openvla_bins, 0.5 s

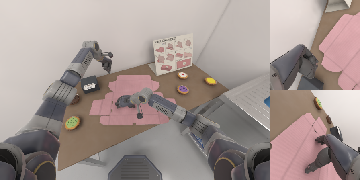R -64 120 703, -2 38 93, -100 -1 -1, 96, tips 15 -13 123, 21 107 123, 4 106 125, -13 107 122, -28 104 102. L -201 -139 760, -4 78 62, -32 58 -75, 0, tips 22 -45 81, 17 -48 125, 6 -44 75, -10 -40 67, -22 -39 60. Base. Head 0 50. Camera 630, 0 -64 -77

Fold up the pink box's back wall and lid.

128 128 128 128 128 128 238 128 128 128 128 128 128 128 128 128 128 128 128 128 128 128 134 140 171 182 107 95 0 128 128 128 128 128 128 128 128 128 128 128 128 128 128 128 128 128 128 128 128
